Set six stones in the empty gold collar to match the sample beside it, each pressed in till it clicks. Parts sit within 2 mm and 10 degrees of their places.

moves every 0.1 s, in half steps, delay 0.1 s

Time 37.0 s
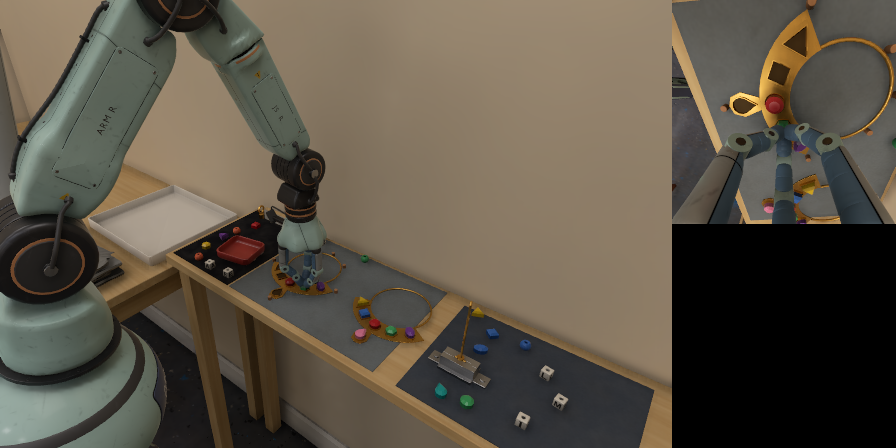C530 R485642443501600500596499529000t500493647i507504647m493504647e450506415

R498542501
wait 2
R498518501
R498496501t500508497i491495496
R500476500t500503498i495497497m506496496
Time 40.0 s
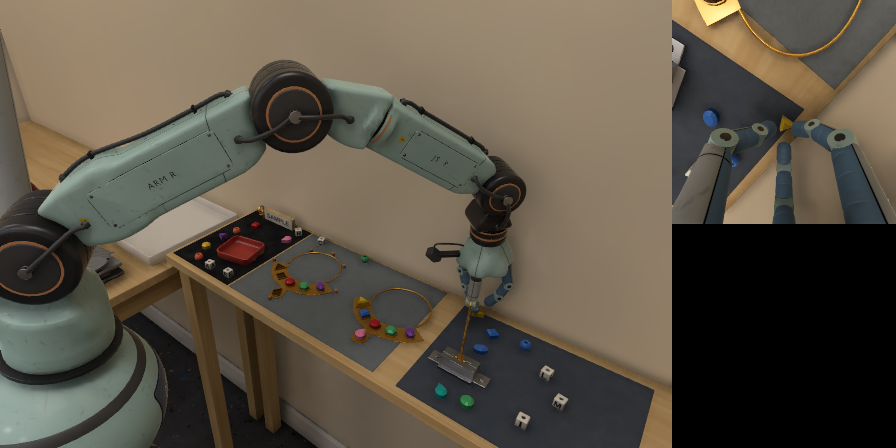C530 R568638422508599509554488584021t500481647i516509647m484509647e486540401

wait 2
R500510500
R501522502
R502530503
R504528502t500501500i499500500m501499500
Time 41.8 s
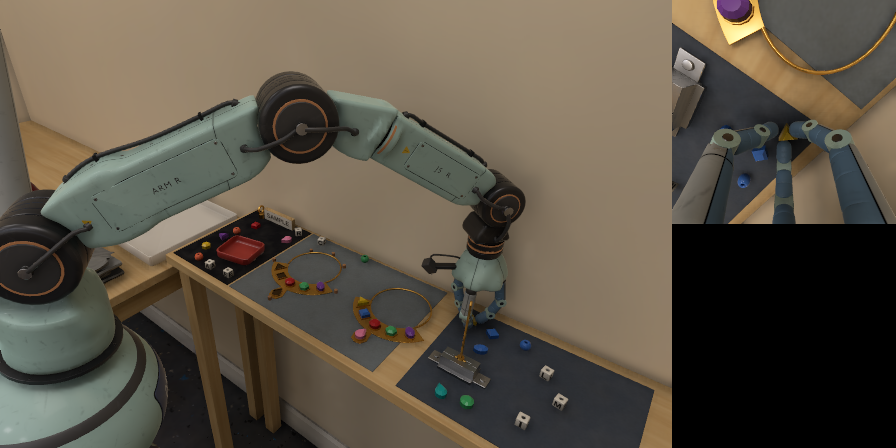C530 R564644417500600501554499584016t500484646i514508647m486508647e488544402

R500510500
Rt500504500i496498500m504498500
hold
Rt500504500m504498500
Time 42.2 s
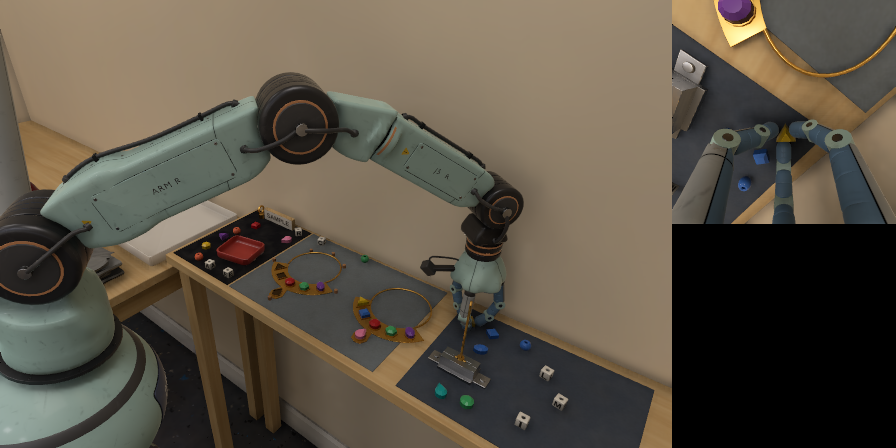C530 R564645417501600500554500584016t500484646i514508646m486508646e488544402

Rt500504500i500501500m500501500
Rt500501499i497499498m504499498
Rt500505497i491496495m509495495
Rt500508495i486492492m514491492
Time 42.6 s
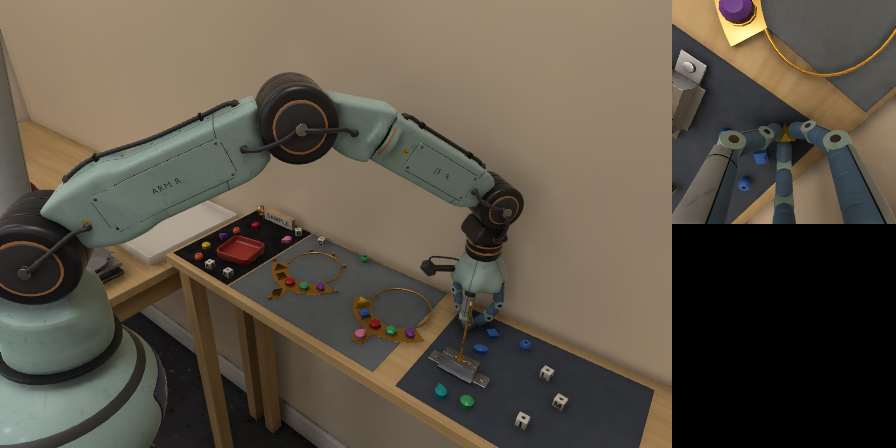C530 R564645417501600500554500584011t500488646i513507646m488507646e488544402

Rt500509495
hold
Rt500508496i487493493m513493493
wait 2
R500486500
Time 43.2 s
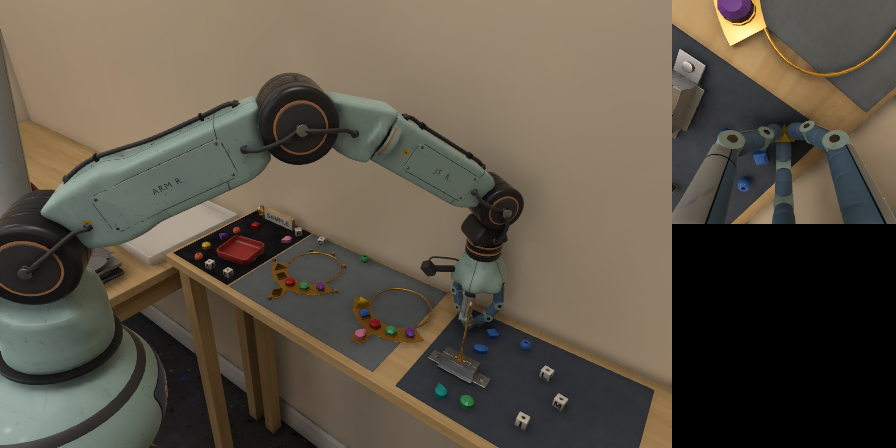C530 R564645417501600500554500584008t500489645i511506645m489506646e488544402

R494464502
R474446512500494500500
R448442524501488502500
R425458533501482502500
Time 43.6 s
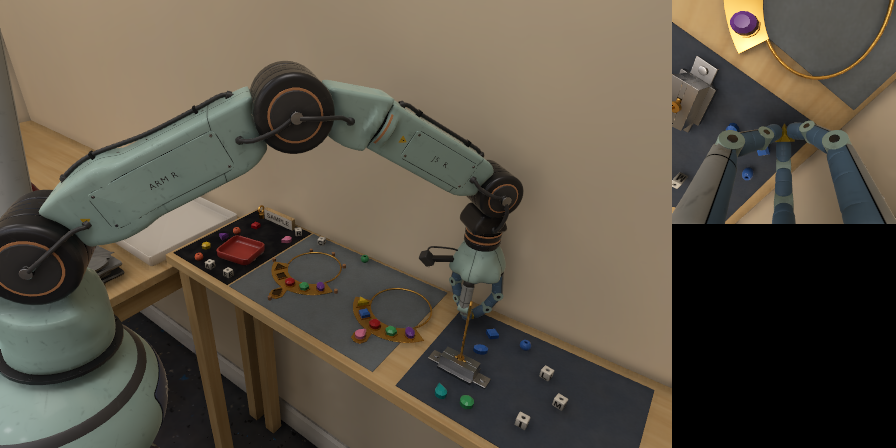C530 R562639418500600500553500585008t500489645i511506646m489506646e485538402

R411478541500478500500
R405492543498476501500
R405496543498476501500
R403498544501476502500
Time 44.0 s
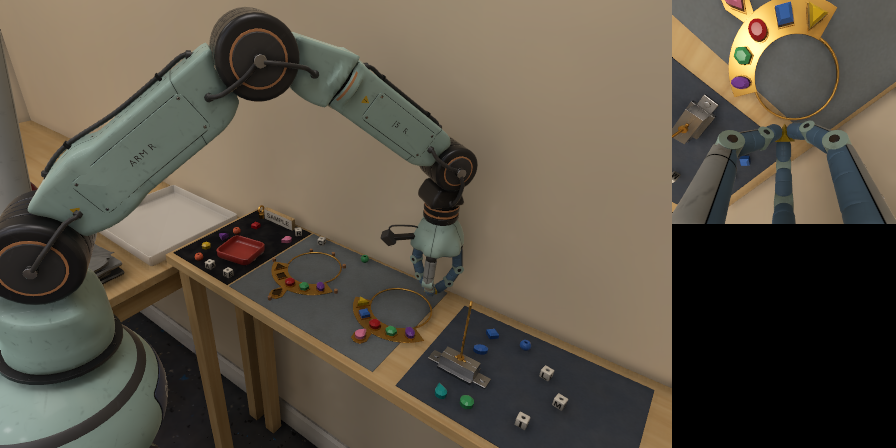C530 R544633427500600500539500592008t500489645i511506646m489506646e474523406

R403500544501476502500
R405502543498476501500
R407500542498476501500
R407500542501478502500
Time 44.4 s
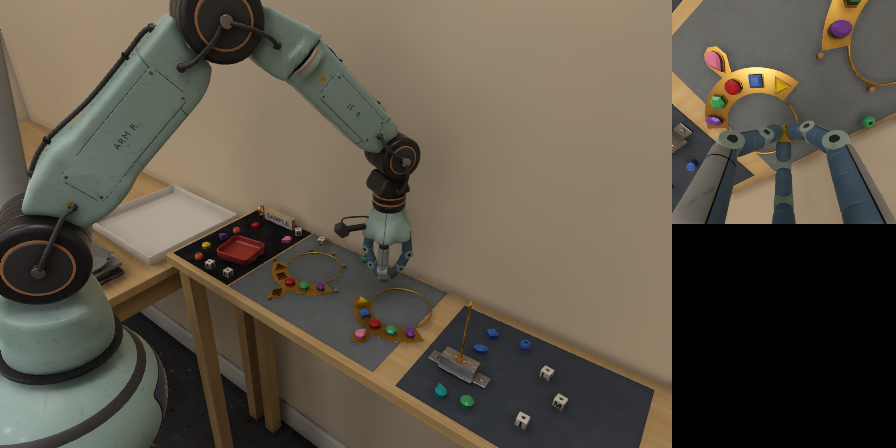C530 R523633437501600500521500598008t500489645i511506646m489506646e462513410

R402500543501476502500
R405500543500476503500
R403500544500476503500
R403500544501478502500
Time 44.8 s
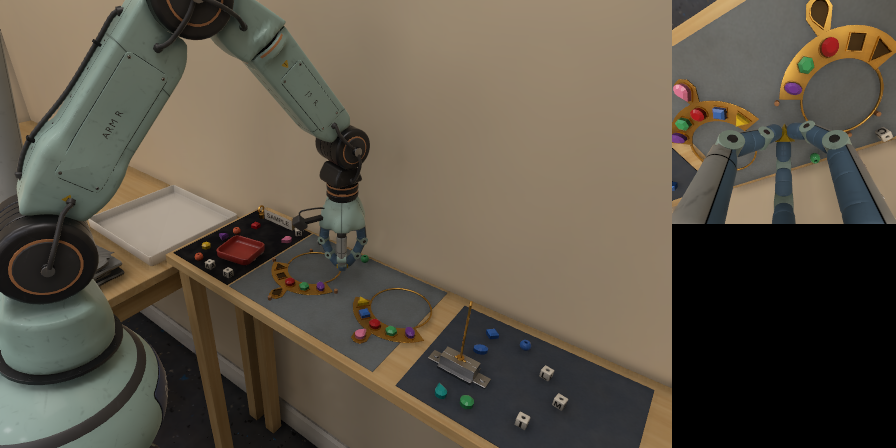C530 R502633447500600500503500600008t500489645i511506646m489506646e452507413

R403502544501476502500
R407508542500476500500
R414516539500476500500
R431528531501476502500
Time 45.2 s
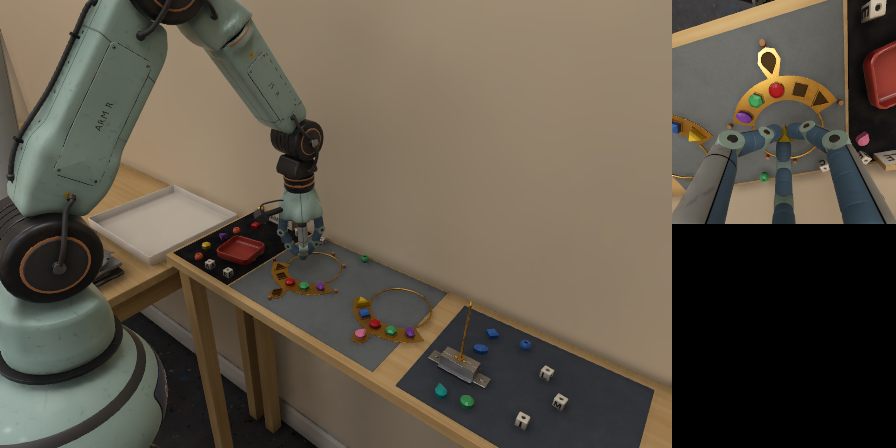C530 R481634457501600500485500599008t500489645i511506646m489506646e443503417

R453538520501478502500
R477536510501482502500
R492528503501486502500
hold
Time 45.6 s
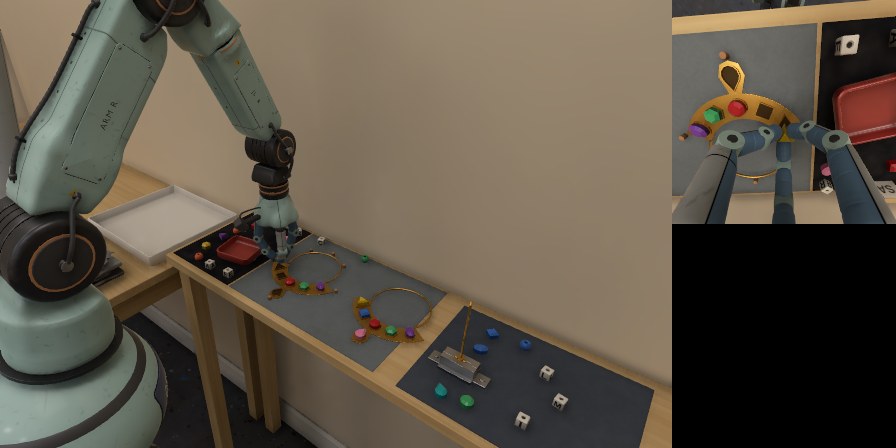C530 R470640462501600500471500596008t500489645i511506646m489506646e442506423

R500504500
R500500500500500500500
hold
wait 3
R503504500502500499500
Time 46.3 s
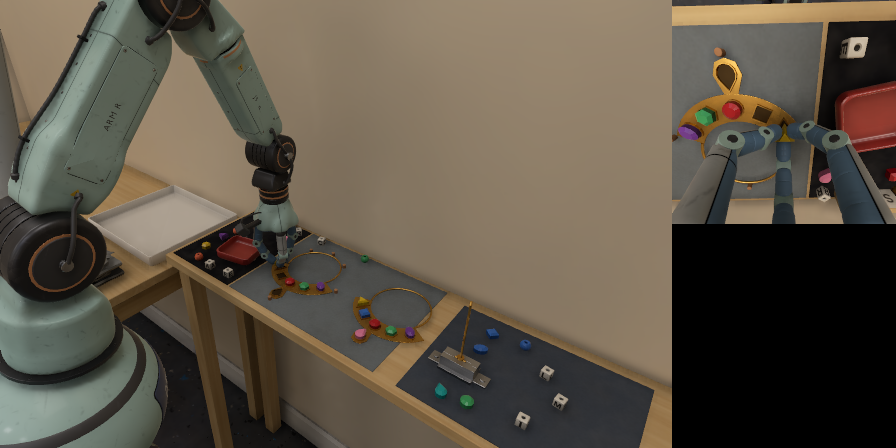C530 R470642462500600500466500594008t500489645i511506646m489506646e443507424

R503508500504500495500
R502508499
R500506500
R500508500
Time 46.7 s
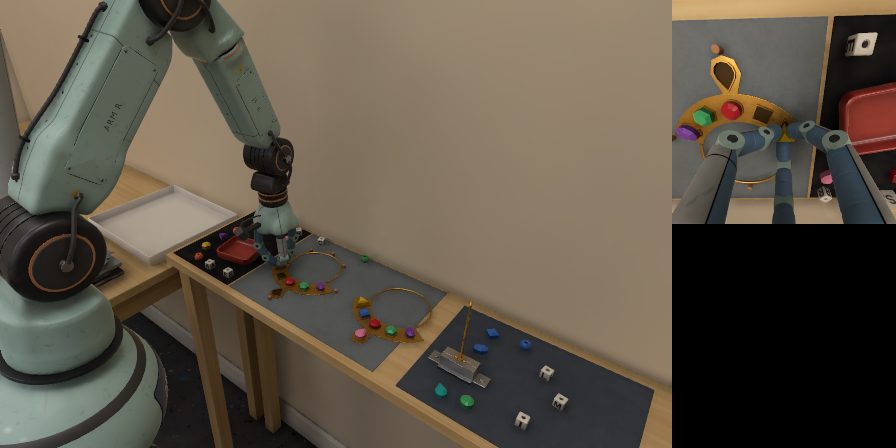C530 R470644462502600502466499594008t500489645i511506646m489506646e443507424

R500510500
hold
hold
hold
Rt500506497i490495495m510495495
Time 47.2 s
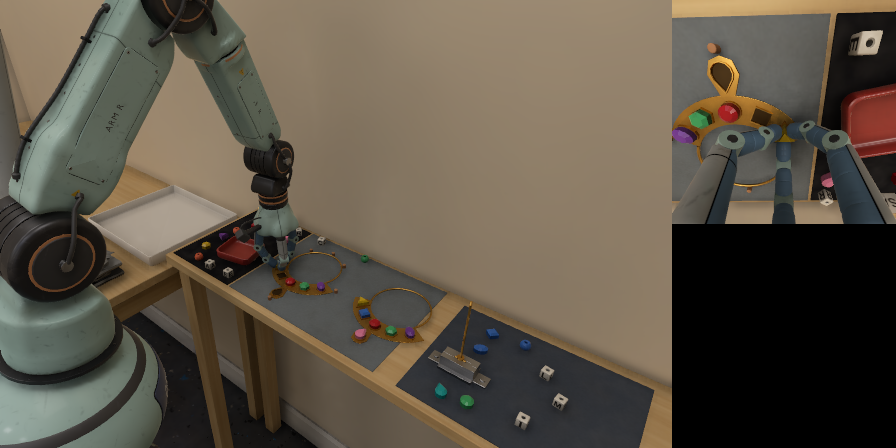C530 R471645462502600502466499594009t500488646i512506646m488506646e444508425

Rt500502499i497498498m504498498
Rt500499500i501501500m499501500
Rt500497500i503502500m497502500
Rt500497500
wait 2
R500494500t500498500
R500484500t500502502i498500502m503499501
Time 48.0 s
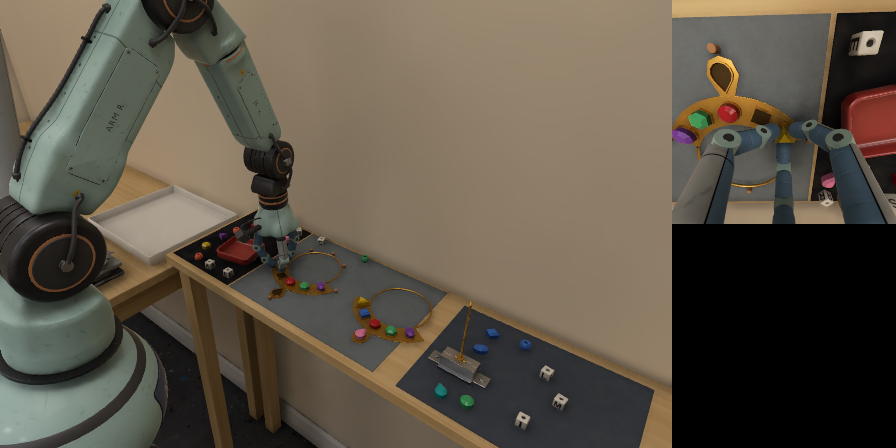C530 R471645462502600502466499594014t500486645i514507645m486508646e444508425

R500480500497502502500t500502501
R501480502495502504500t500503501i497499501m504498501
R502484503498500504500t500505500i495497500m505497500
R502490503i495497499m505497499
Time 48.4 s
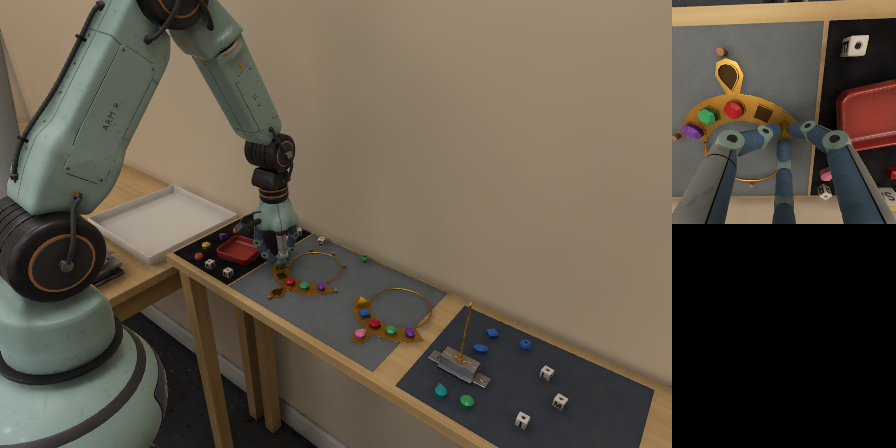C530 R471641462501600500467500594011t500487647i512507647m488507647e442506423

Rt500505500i495497499m505497499
Rt500505500i495497500m505497500
Ri496497500
R500502500t500503499i497498499m503498499
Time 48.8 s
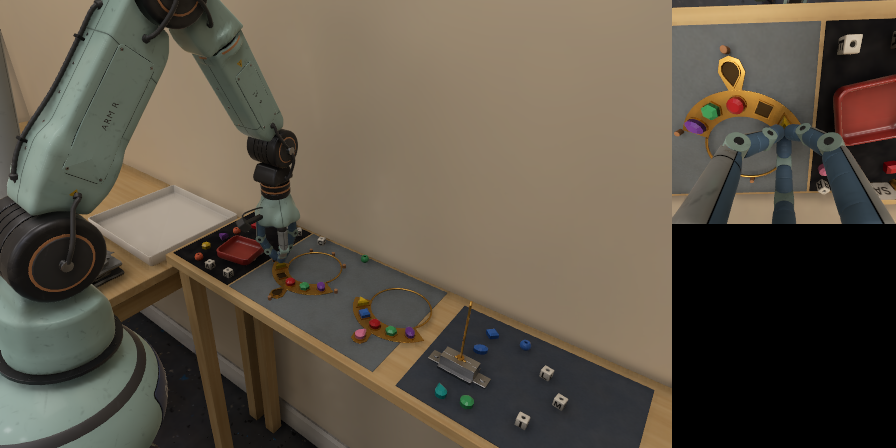C530 R471640463500600500467500594001t500492647i508504647m493504647e442506423

R500504500t500506497i494496496m507496496
R500504500i493496496
R500506500
R500510500
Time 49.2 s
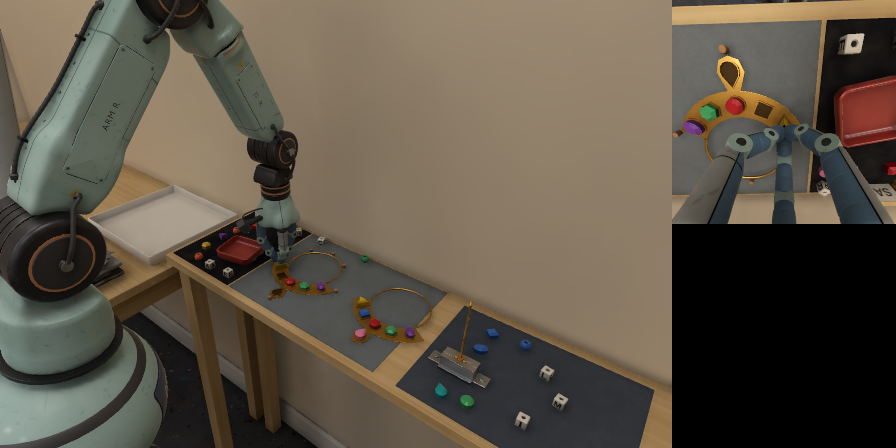C530 R471641463500600500467500594000t500493647i507504647m494504648e443506423

R500518500
R500526500
R502534499t500508496i491495495m509494495
R502540499m509494495
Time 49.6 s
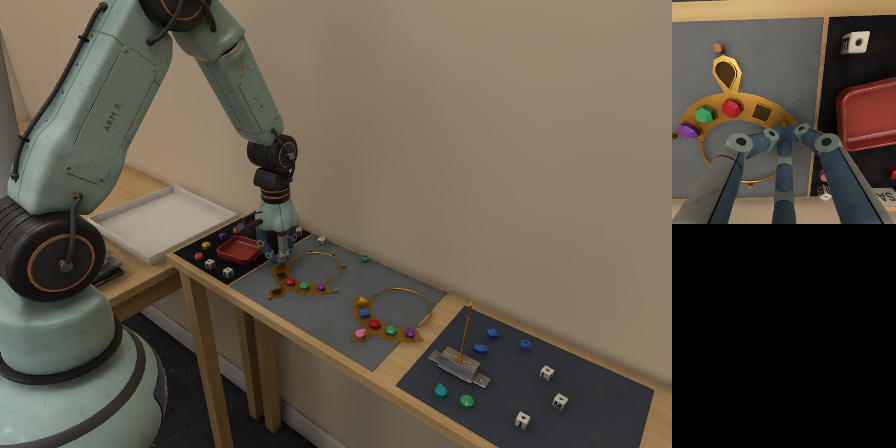C530 R471643463500600500467500594000t500494647i507505647m494504647e444507424

R500540500
hold
hold
R500518500
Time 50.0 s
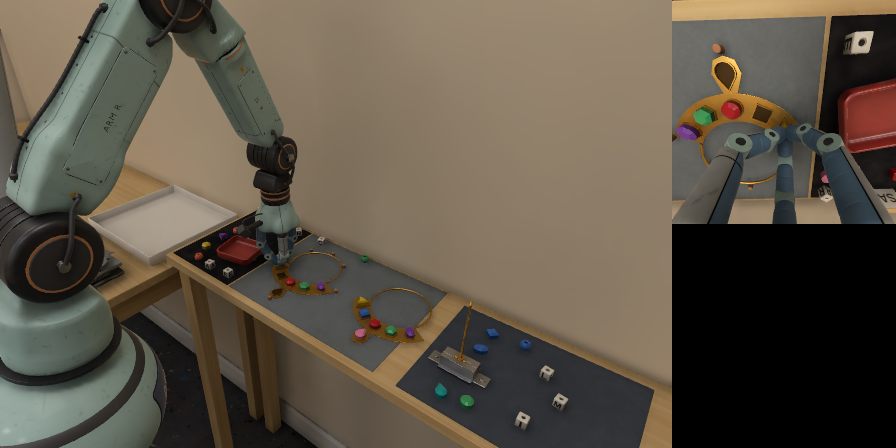C530 R471643463500600501467499594000t500495646i508505647m494505647e444507425

R500496500t500505499i493495497m507495497
R503476500t500502499i498498499m503498499
R509460496t500498499i502501499m498501499
R538456481500504500500t500486499i513507499m487506499
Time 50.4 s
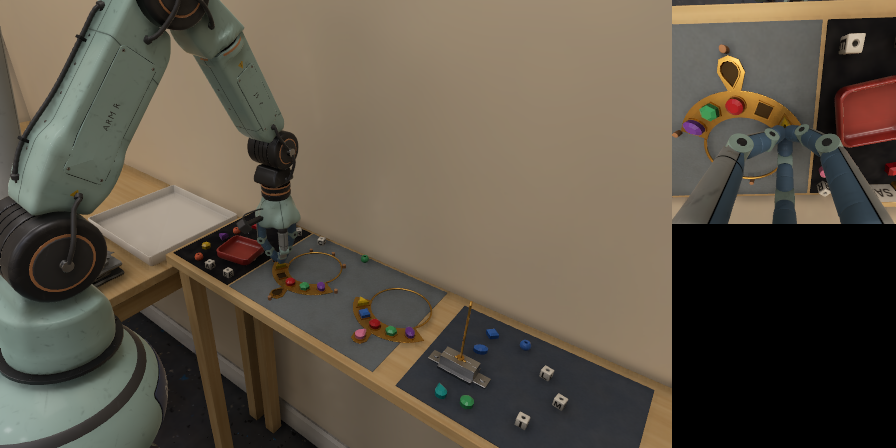C530 R471639463500600500467500594000t500494647i507505647m494505648e443506423

R571462465500510500500t500483500i514507500m485507499
R591476455500514500500m488506500
R594492452499518498500i506503500
R595498454499520498500
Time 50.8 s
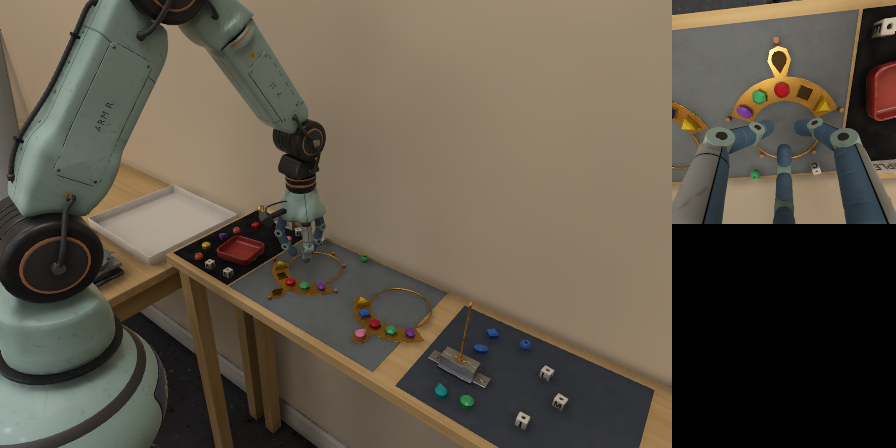C530 R487633454500600500475499597029t500477647i520512647m481511647e445504416

R599500452499520498500t500499500
R600500450499518498500
R597502453500518500500
R597500453500518500500
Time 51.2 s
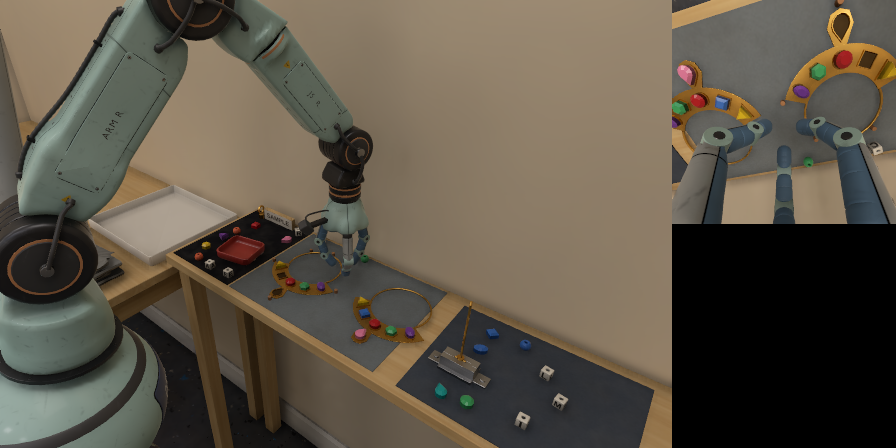C530 R508632443500600500489500599032t500476647i521512646m480512647e454508412

R597500450499520498500
R596502451499520498500
R597502450499518498500
R596500451499518498500
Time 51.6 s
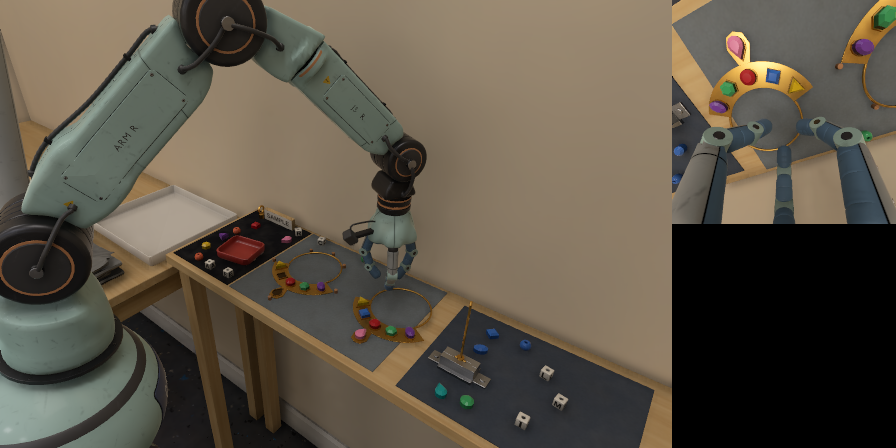C530 R529633432499600500504500600032t500476647i521512646m479512647e465515408

R597500453499520498500
R597502453499520498500
R596502451499518498500
R594504452502518499500
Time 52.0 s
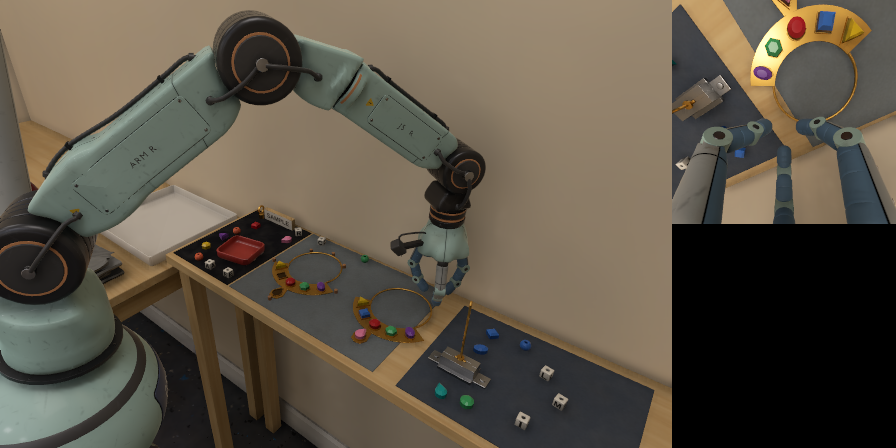C530 R550632421499600499518501598032t500476647i521512646m479512647e476525404

R591506455502518499500
R579512462499518498500
R562520469499518498500
R537524483500516497500
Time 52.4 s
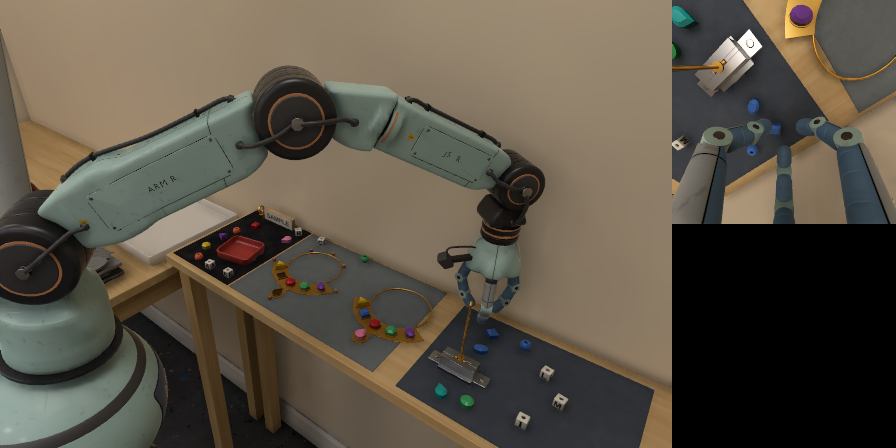C530 R569634411499600500532501595032t500476647i521512646m479512647e487541399

R515520494500510497500
R506510498499504498500
hold
R500502500
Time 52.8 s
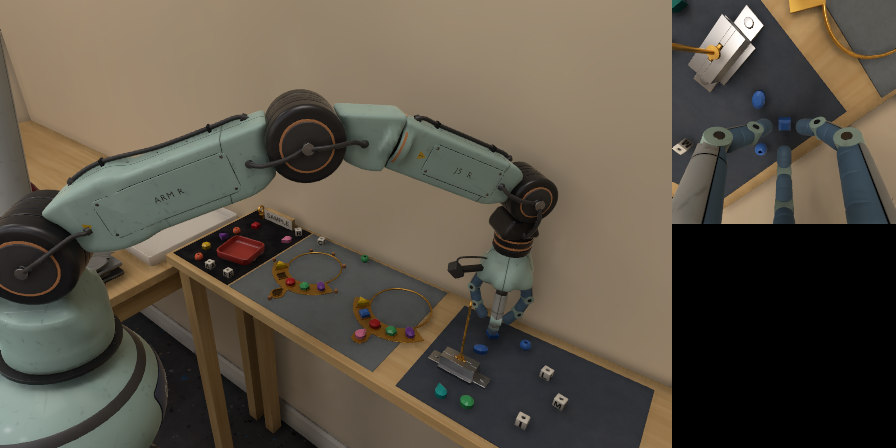C530 R572638409500600500538501593032t500476647i521512646m479512647e491548398

hold
hold
R498512501502502499500
R498522501
R500526500
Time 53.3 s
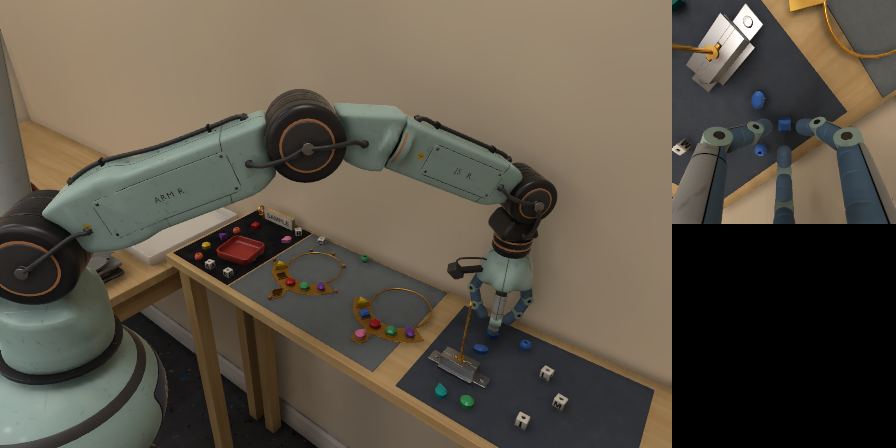C530 R572639409500600500538500592032t500476647i521512646m479512647e491548398

R500524500
R500522500
R500522500
R500514500
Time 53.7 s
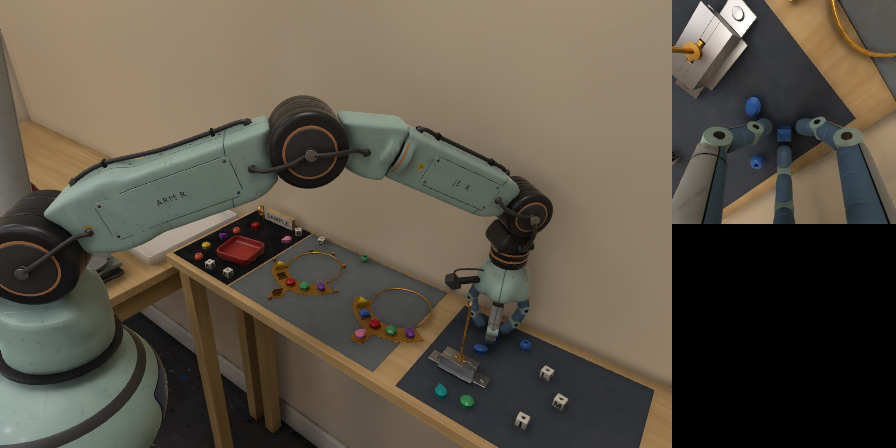C530 R572644409500600500539500592032t500476647i521512646m479512647e491551398

hold
Rt500504500i497498500m504497500
hold
Rt500505500i496498500m504497500
Rt500505500i496498500m504497500
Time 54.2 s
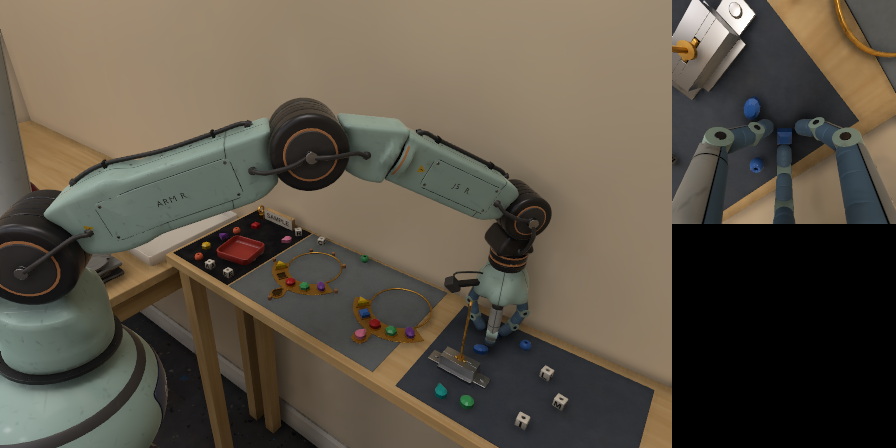C530 R572645409501600500539500592027t500478646i519511646m482511647e492551398

Ri496498500m504497500
Rt500505500i496498500m504497500
Rt500505500i496498500m504498500
Rt500501499i499499499m502499499
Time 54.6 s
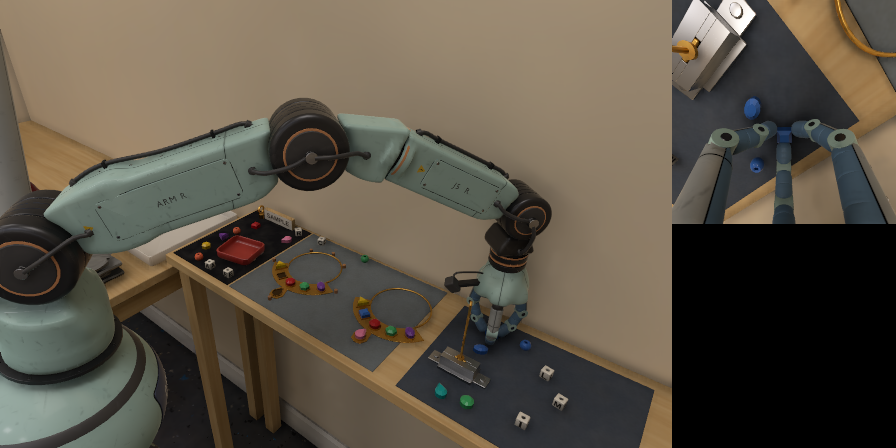C530 R572645409501600500538500592019t500483647i516509647m485508647e492551398

Rt500504498i494496497m507496497
Rt500508495i489493493m512493493
Rt500511495i487492493m514492492
Rm512493493
hold
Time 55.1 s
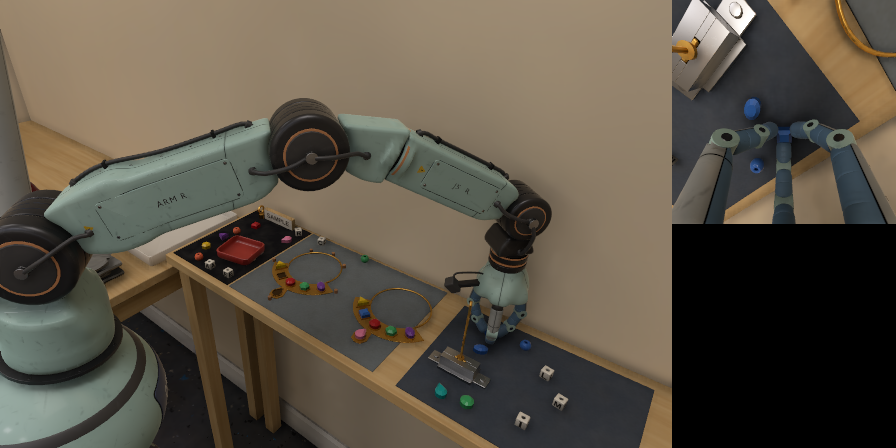C530 R572645409500600500538500592015t500484646i514508646m487507646e492551398

hold
R501486502
R495464504
R472444513500498500500t500508497i490494495m510495495
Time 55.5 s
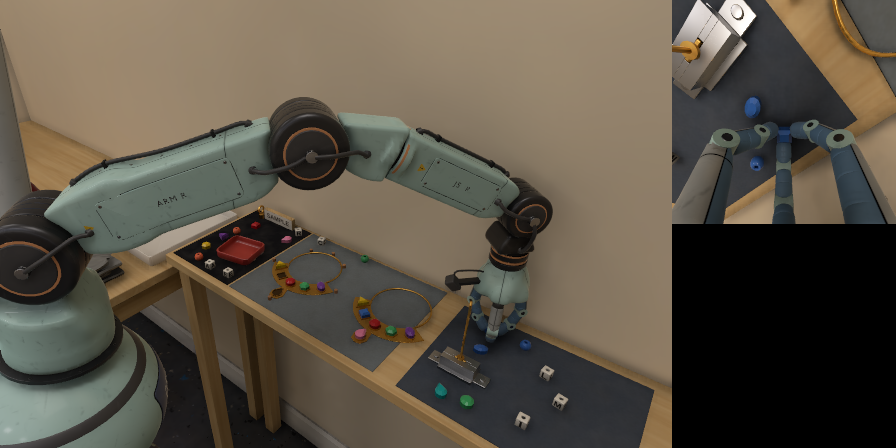C530 R572643409500600500538500592015t500484646i514508646m487507646e491551398

R442440526500496500500t500506497i492495496m507496496
R418458534501494502500
R404480539501494502500t500507497i491494496m508496496
R399492542500494500500t500508496i490493495m510495495
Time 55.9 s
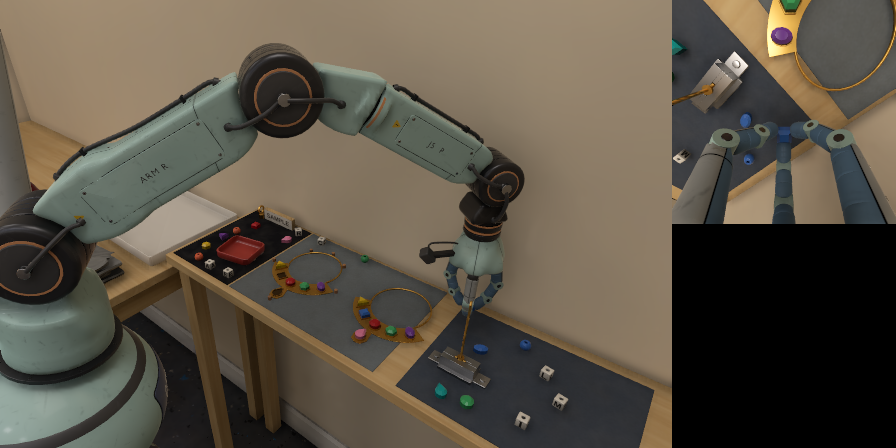C530 R561634414500600500536499593016t500484646i514509646m487507646e483534400

R401498544498494501500t500509496i489493494m511494494
R402500543500492503500t500510496i488492494m512494494
R401500541500492503500i488492493
R401500541501494502500
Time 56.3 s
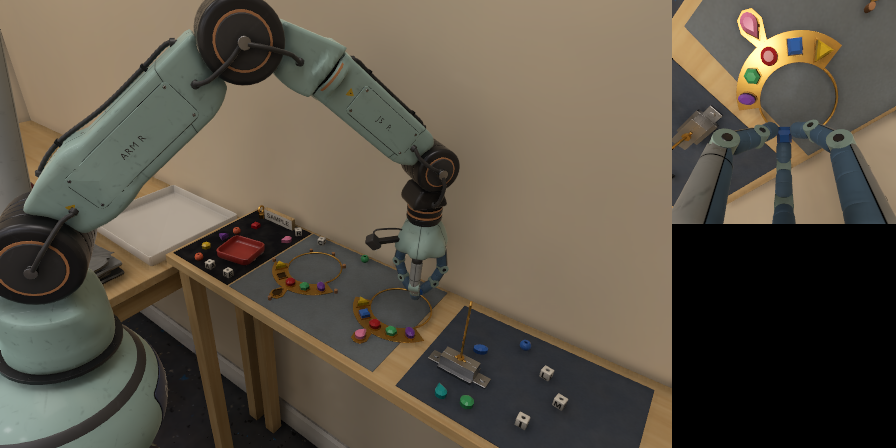C530 R536633426501600500530500595015t500484646i514508646m488507646e471519404

R399500542501494502500t500508496i490493494m509495495
R401500541500492503500t500509496i489492494m510494495
R399500542500492503500t500510495i488492493m511493494
R399500545500494500500t500509496i489493494m510494495
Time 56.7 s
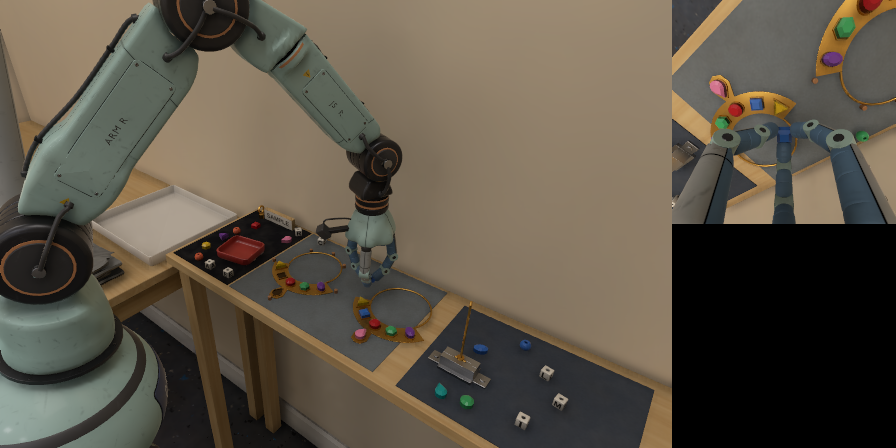C530 R514633435500600500525500597015t500484646i514508646m488507646e460510408

R401500544500494500500t500510495i488492493m511494494
R399500542501492502500t500508496i490493494m509495495
R401500541501492502500t500509496i489492494m511494494
R404506542500494503500
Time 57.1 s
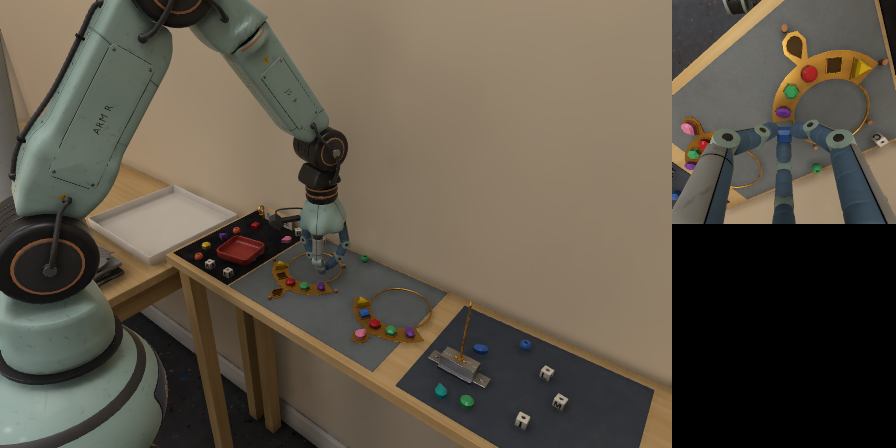C530 R495633444501600500521500598015t500484646i514508646m487507646e449504411

R405516540500494503500
R424528532501492502500m510494495
R450536523501492502500t500510495i488492493m511494494
R474536512501494502500t500508496i490493494m509495495
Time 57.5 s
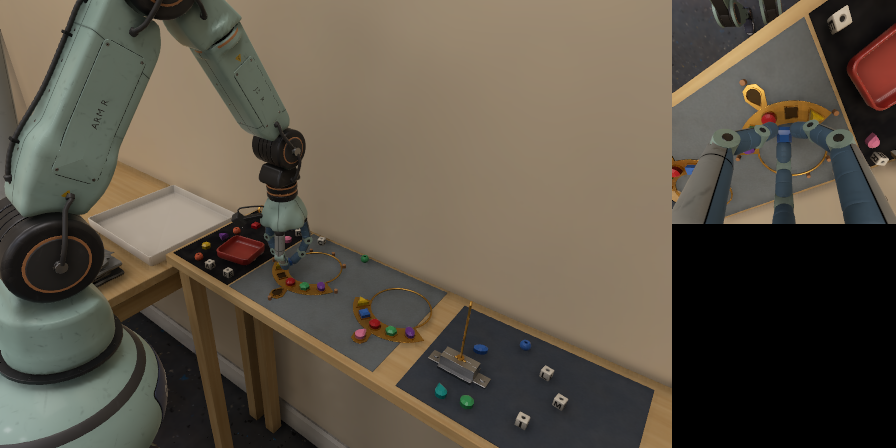C530 R474637453501600500514500599015t500484646i514508646m488507646e442502416

R491530504t500506497i492494496m507496496
R500516500
hold
Rt500507497
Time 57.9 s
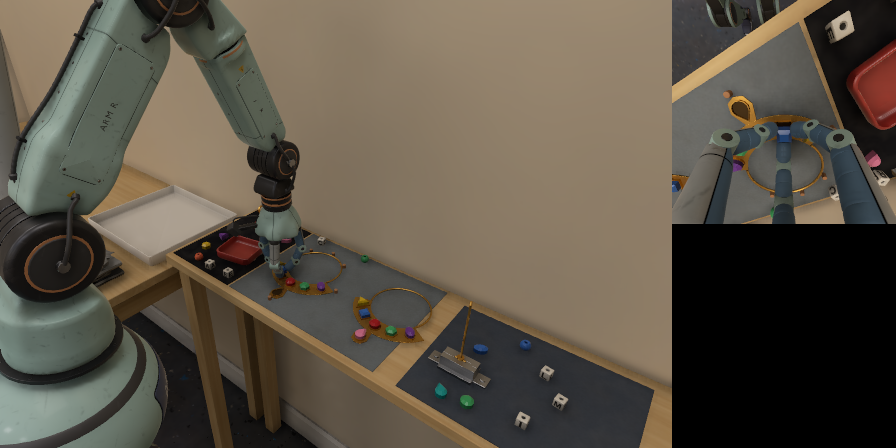C530 R472642454500600500513500599016t500483646i514508646m487507646e444505420

hold
hold
R500500500
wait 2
R500504500499498498500
R500508500
R500508500499498498500
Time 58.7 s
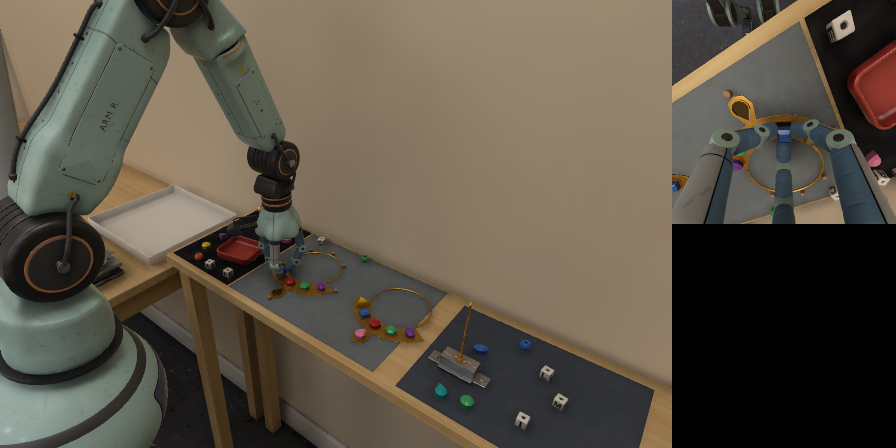C530 R472643454500600500512500599016t500483646i514508646m487507646e444505420

R500508500
R500510500
R500510500
Rm505497498
